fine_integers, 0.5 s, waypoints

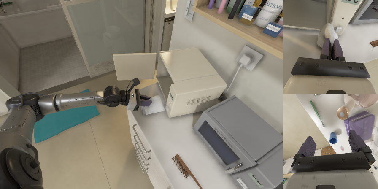R 360 -506 295, 0 0 -100, 88 -47 0, 94. L 494 335 88, 76 -53 -38, -56 -83 2, 12. Base. Head 49 52. Camera 210 57 644, 41 47 -78, 75 -66 0
35968,-50625,29454,26930,16163,80,9400,49447,33515,8813,22520,-6804,15083,1169,0,0,0,8484,9002

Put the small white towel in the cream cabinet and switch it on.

35962,-50624,29444,26923,16166,71,9400,52944,38734,10439,20057,-6748,16905,693,-4,-1,0,8478,9001
